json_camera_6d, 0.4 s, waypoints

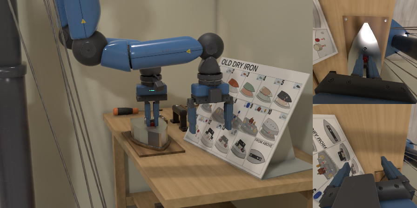R 150 63 1448, 3 97 22, -97 9 -25, 94. L -13 57 1666, 3 98 22, -99 5 -10, 15. Base. Camera 1296, -3 -98 -22
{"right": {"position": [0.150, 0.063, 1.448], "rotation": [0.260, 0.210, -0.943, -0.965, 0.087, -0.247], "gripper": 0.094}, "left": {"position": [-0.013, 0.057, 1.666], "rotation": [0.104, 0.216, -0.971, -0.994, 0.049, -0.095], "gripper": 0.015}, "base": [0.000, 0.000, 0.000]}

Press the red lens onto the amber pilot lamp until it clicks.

{"right": {"position": [0.150, 0.064, 1.448], "rotation": [0.260, 0.210, -0.943, -0.965, 0.087, -0.247], "gripper": 0.094}, "left": {"position": [-0.014, 0.060, 1.666], "rotation": [0.104, 0.216, -0.971, -0.994, 0.049, -0.096], "gripper": 0.026}, "base": [0.000, 0.000, 0.000]}
